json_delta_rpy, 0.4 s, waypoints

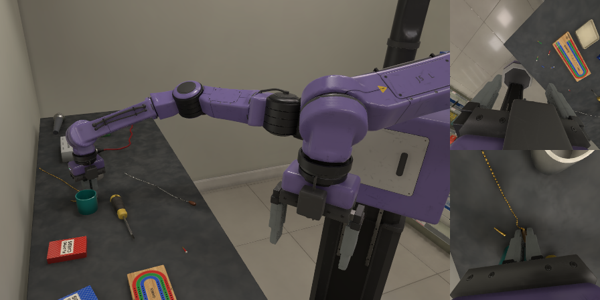R 283 -781 17, 0 1 -100, -93 36 0, 11. L 513 -34 317, 0 0 -100, 0 -100 0, 94. Base. Camera 954 51 683, -79 -42 -45, -48 88 4

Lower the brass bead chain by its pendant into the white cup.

{"right": {"position": {"x": 0.4, "y": 0.9, "z": 4.9}, "rotation": {"roll": -0.2, "pitch": -0.1, "yaw": 0.0}, "grip": 0.00}, "left": {"position": {"x": 0.0, "y": 0.2, "z": -0.1}}, "base": {"forward": 0.2, "left": 0.0, "turn_left": 0.0}}
